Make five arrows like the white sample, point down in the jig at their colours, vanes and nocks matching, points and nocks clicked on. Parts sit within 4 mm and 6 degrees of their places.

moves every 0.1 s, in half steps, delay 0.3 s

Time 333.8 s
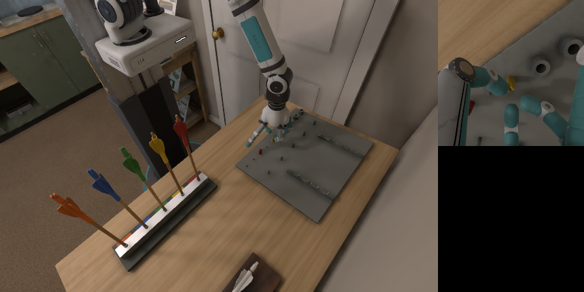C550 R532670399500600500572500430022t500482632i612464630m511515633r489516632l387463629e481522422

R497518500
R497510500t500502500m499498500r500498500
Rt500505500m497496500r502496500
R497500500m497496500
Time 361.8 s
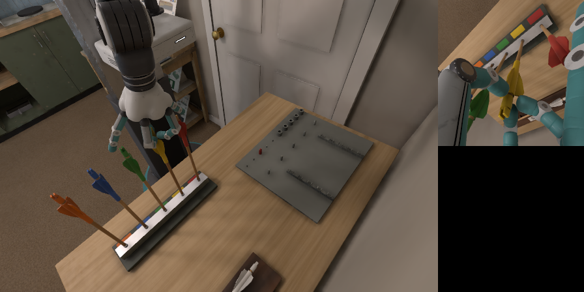C550 R447596339485599498566508425018t500483632i602467639m509513631r489514632l401468640e423478418

R507456501500498497500t500499500m501501501r499501500l492498493
R527456505500496497500i506498494m501501501
R551468508500494497500t500499500l497499497
R579492514500490497500
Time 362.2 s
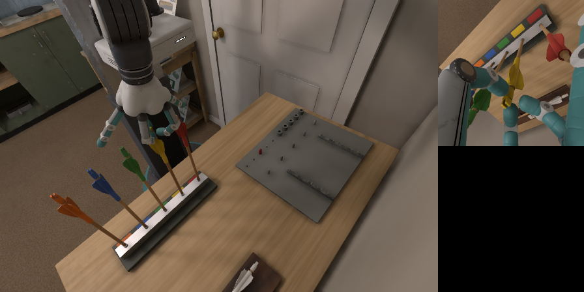C550 R448590339486599498566508425019t500482632i610464632m510514632r489514632l390464632e422476421

R599516518498486496500i502500498
R605540526500486497500
R598558534501488496500
R586574542504490496500i502499498
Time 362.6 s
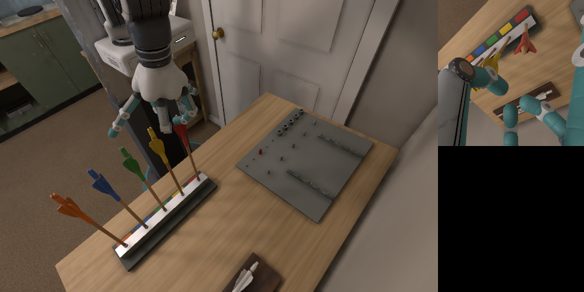C550 R464588342488599497571506430021t500481633i609464632m511515632r489515632l388463629e426477421

R575584548505494497500
R568594553504498498500
R561596554504500498500i504499496
R557596556505502497500
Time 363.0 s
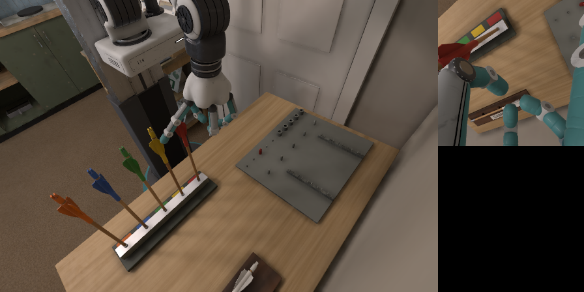C550 R484603350490599499576507436021t500481632i608465633m511515632r489515632l387463629e438483417

R556596558
R554598559501504496500i502499498
R554596559501504493500i505498496
R554596559500506492500
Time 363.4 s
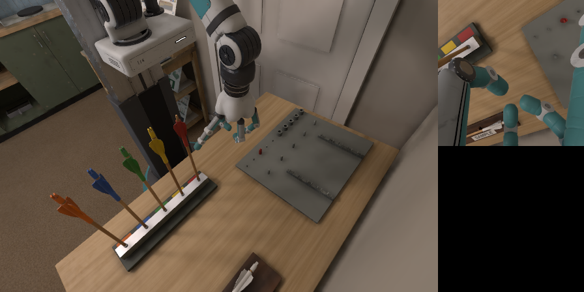C550 R497624362490599502576509435021t500481632i608465633m511515632r489515632l387463629e450492413

R553594561498506490500i504499496
R550592558498504490500
R544590553498504490500i501500499
R531580541498504493500
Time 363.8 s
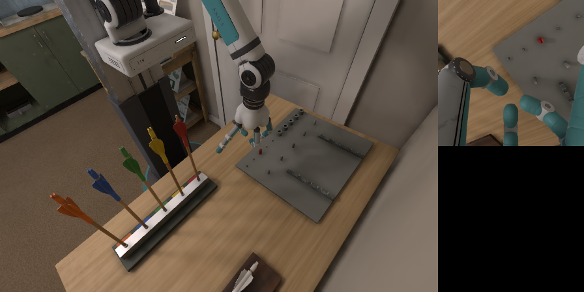C550 R510646375495600502573505432021t500481632i612464630m511515632r489515632l387463629e463503412

R517564526500504494500
R508544512
R502526504500500497500
R497510500
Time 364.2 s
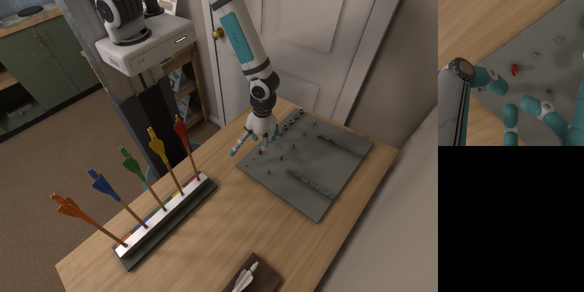C550 R517663384499600501572501430021t500481632i612464629m511515632r489515632l387463629e473514413

hold
R497498500
hold
hold
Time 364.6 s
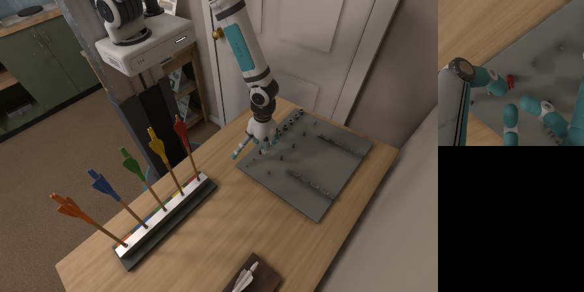C550 R518667385500600501572501430021t500481632i612464629m511515632r489515632l387463629e474517412

R499504499
R497512497
R497522497499500499500
R497526497
R499530499
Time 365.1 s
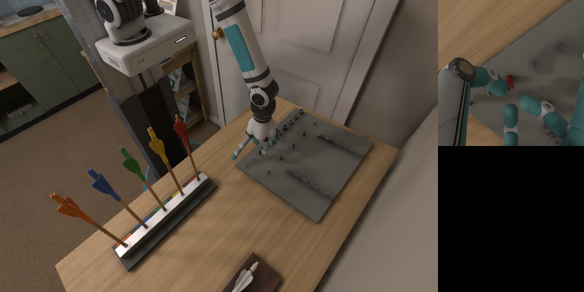C550 R518669385500600501572501430021t500481632i612464629m511515632r489515632l387463629e474518412

R499526499
R497518500
R497508500t500502500m499499500r501499500
R497504500t500505500m497496500r503497500
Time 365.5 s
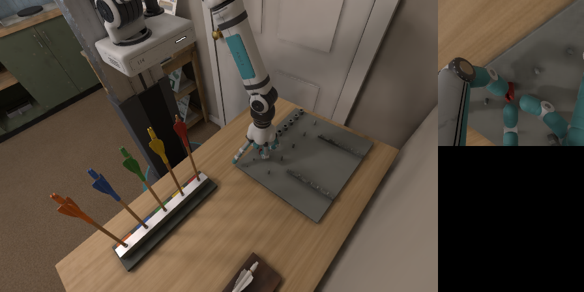C550 R518675384500600500572500430021t500481632i612464629m511515632r489515632l387463629e476523411

hold
Rt500505500m497496500r503496500
Rt500505500m497496500r503496500
Rt500505500m497496500r503496500
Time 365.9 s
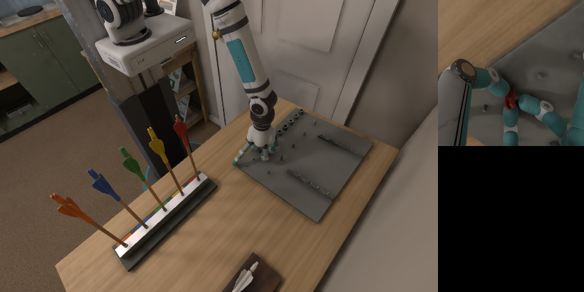C550 R518677384500600500572500430015t500485633i612464629m509513633r490513632l387463629e477524410

Rt500499500m497496500r500499500
Rt500502498m499499498r501499498l500500501
R497492500t500505495i496501504m498497496r502497496l504501504
R496482499i494502505r503497497l506502505
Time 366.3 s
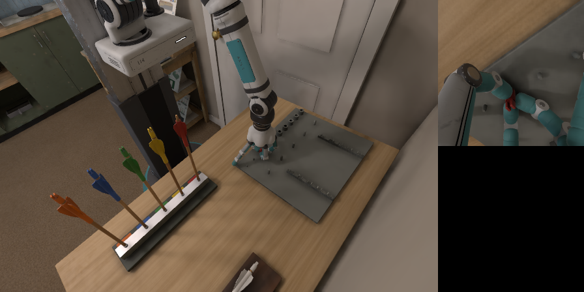C550 R518677384500600500572500430009t500488634i612464629m507509634r492511633l387463629e477524410

R493464493500498500500t500505497l507502506
R487446488500496503500i494502505l506502505
R476426476502494504500i494502505l506502505
R465412467502490504500i494502504l506502505
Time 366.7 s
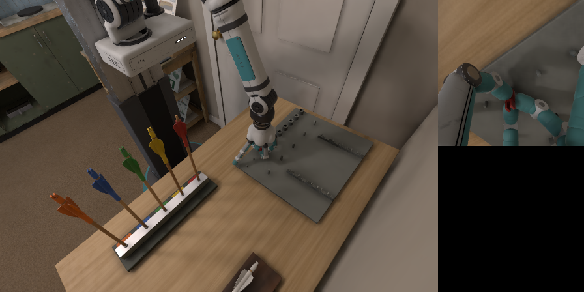C550 R517673384500600500572500431008t500489632i607465634m507509632r492511632l393465634e475521411

R456402459502488507500i494502504l506502504
R453396456502486507500t500504496i494502504r503496497
R452394455502486507500t500505496i493502504m497496497r503495497l502501501
R449394455499486507500i493502504l504501502
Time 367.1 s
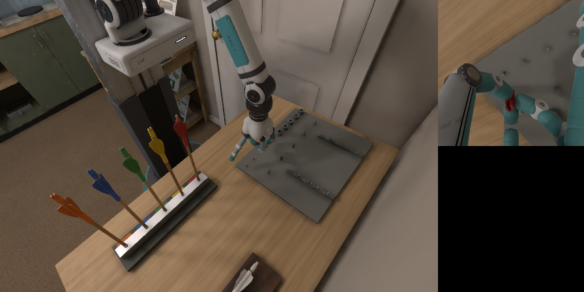C550 R511655377497600501576503436008t500489632i601467639m507509632r492511632l399467639e467508411

R448394456498488506500i494502503l505502503
R447394458499490504500i495502503l505502503
R447394458497492503500i496502502l505502502
R447394458496494502500
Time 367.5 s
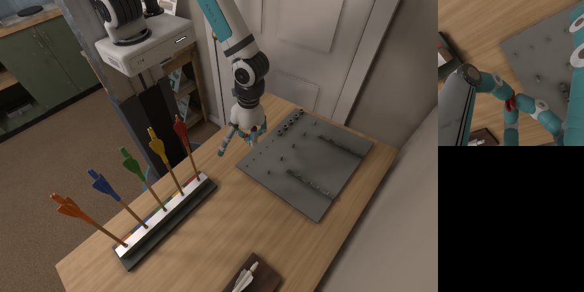C550 R501632367493600500582506444007t500489632i593470643m507509632r493510632l404469642e454494413

R444394464497500500500r503495496l503501501
R439396470499506499500i499500500l503501501
R431402481501514499500
R422410492504522498500
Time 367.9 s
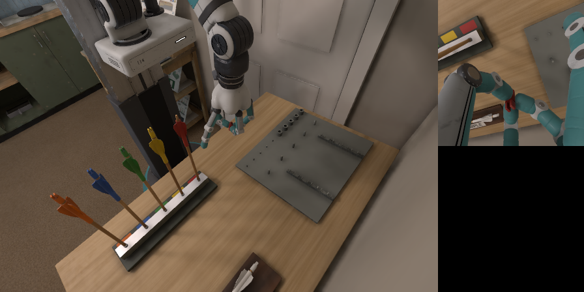C550 R489610359493600497585505447007t500489632i589471645m507509632r492510632l409470644e440483419

R416426495507526495500
R413440492507524493500
R421462486502516494500
R436478478498508496500
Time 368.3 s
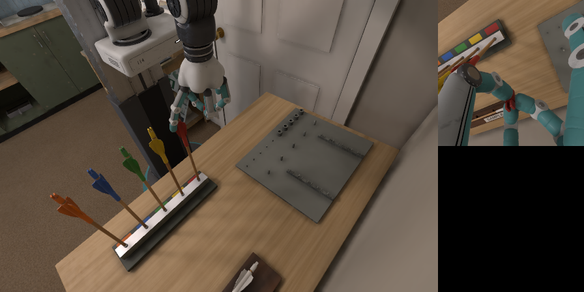C550 R473591356496600500576504435007t500489632i589471645m506509632r493510632l411471645e426475427

R461494481497502497500
R481500486497500497500
R493502493
hold
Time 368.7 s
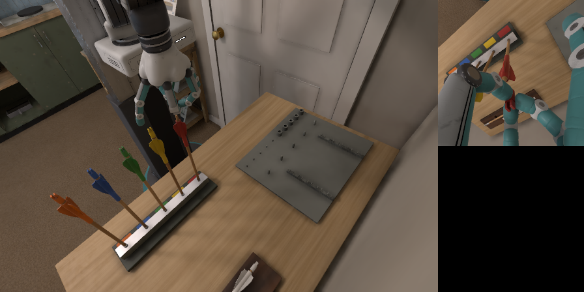C550 R460585352500600501571500430007t500489632i589471645m506509632r493510632l411471645e420472430

R497500500499498501500
hold
hold
hold
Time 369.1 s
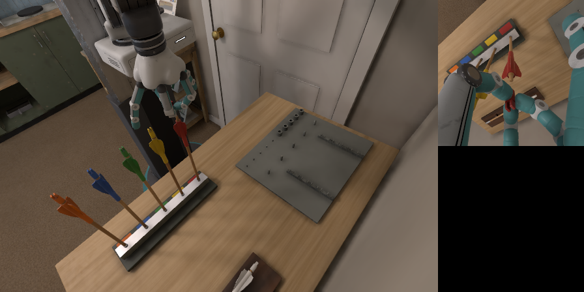C550 R459586351500600500572500430007t500489632i589471645m506509632r493510632l411471645e419473430

R499500504
R498504506
R498506506499500499500
R498508506
R498508506500500497500
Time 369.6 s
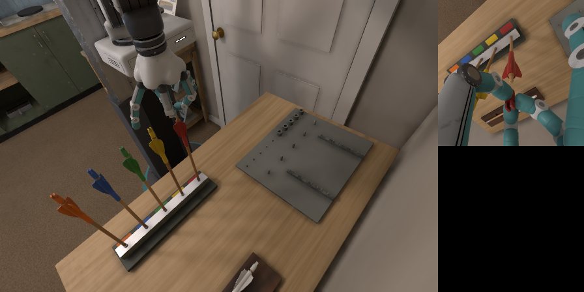C550 R459586351500600500572500430007t500489632i589471645m506509632r493510632l411471645e420472430

R498508506
R499508504499500499500
R499508504
R497506503
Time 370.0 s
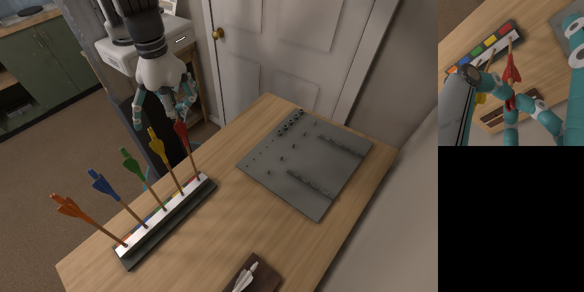C550 R459588352501600499572498430007t500489632i589471645m506509632r493510632l411471645e419472430

R499504499
R500504497
R499504499
R499504499
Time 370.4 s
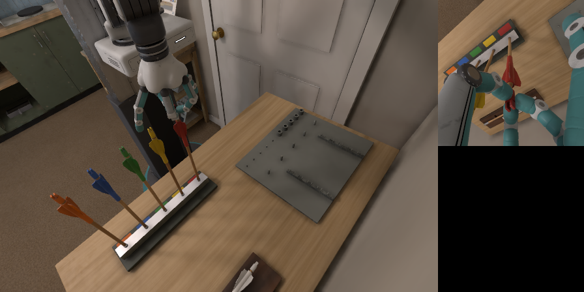C550 R460590353501600499572498430007t500489632i589471645m506509632r493510632l411471645e420473430

R497504500
R497504500
R496506502
R497508503
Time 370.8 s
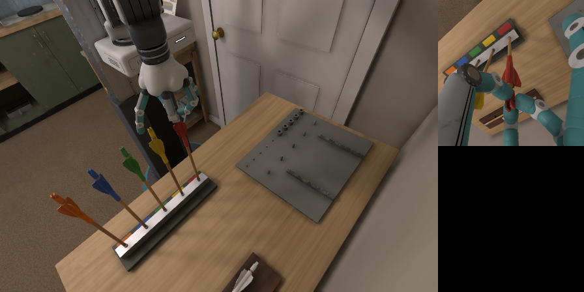C550 R460591352502600499572498430007t500489632i589471645m506509632r493510632l411471645e420473429

R497508503
R499506501
R497506500
hold
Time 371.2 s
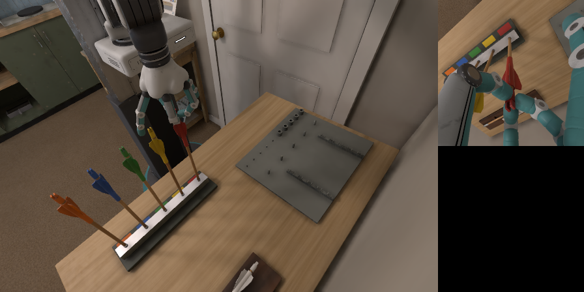C550 R460593352501600499572498430007t500489632i589471645m506509632r493510632l411471645e421473428

hold
R499502501
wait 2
R497498500
R497494500
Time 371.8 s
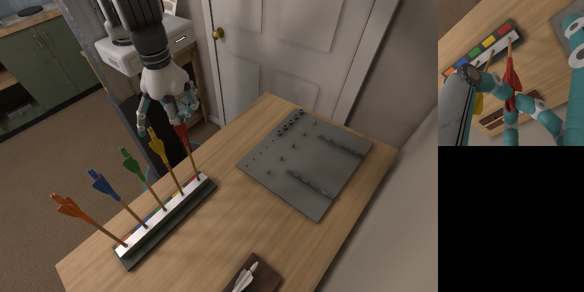C550 R460594352502600499572498430007t500489632i589471645m506509632r493510632l411471645e421473428

R497492500
R499490501
R499492501
hold
hold
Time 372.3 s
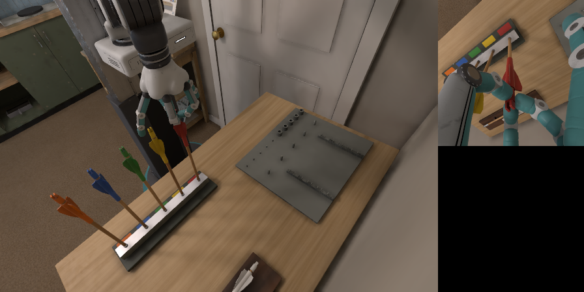C550 R460593352501600499572498430007t500489632i589471645m506509632r493510632l411471645e420473429

R496500502
R496504502
R499506501
R499506501t500504497m498498499r502496498
Rt500501499m499499499r501499499
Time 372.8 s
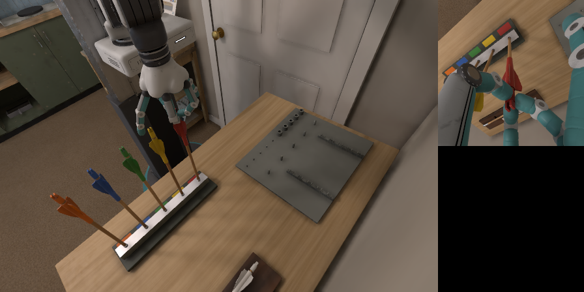C550 R460592352501600499572498430007t500489632i589471645m506509632r493510632l411471645e420473428

Rt500499500m500501500r500501500
hold
Rt500499500m501501500r499501500
Rt500499500m501501500
